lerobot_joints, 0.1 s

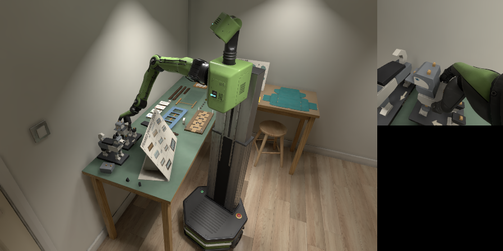R joints -57 84 90 -29 155, 313 -613 143, 32 11 -94, 29 -96 -2, 50, tips 15 13 124, 23 78 126, 6 78 126, -10 43 56. Torso joints 865. Base. Camera 1035 558 1072, -64 -52 -57, -64 76 2
{"j1.pos": -56.9, "j2.pos": 83.6, "j3.pos": 89.5, "j4.pos": -28.7, "j5.pos": 154.6, "grip.pos": 53, "thumb_x.pos": 15.0, "thumb_y.pos": 12.7, "thumb_z.pos": 124.4, "index_x.pos": 23.4, "index_y.pos": 78.1, "index_z.pos": 125.5, "middle_x.pos": 6.4, "middle_y.pos": 78.1, "middle_z.pos": 125.5, "ring_x.pos": -10.0, "ring_y.pos": 42.6, "ring_z.pos": 56.0, "t1.pos": 864.8, "forward.pos": 0.0, "left.pos": 0.0, "turn_left.pos": 0.0}

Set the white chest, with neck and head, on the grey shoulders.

{"j1.pos": -55.0, "j2.pos": 81.6, "j3.pos": 89.0, "j4.pos": -28.0, "j5.pos": 152.0, "grip.pos": 37, "thumb_x.pos": 16.4, "thumb_y.pos": 36.8, "thumb_z.pos": 120.3, "index_x.pos": 22.5, "index_y.pos": 66.4, "index_z.pos": 124.0, "middle_x.pos": 6.8, "middle_y.pos": 66.3, "middle_z.pos": 123.0, "ring_x.pos": -10.0, "ring_y.pos": 42.7, "ring_z.pos": 55.9, "t1.pos": 864.8, "forward.pos": 0.3, "left.pos": 0.0, "turn_left.pos": 0.0}
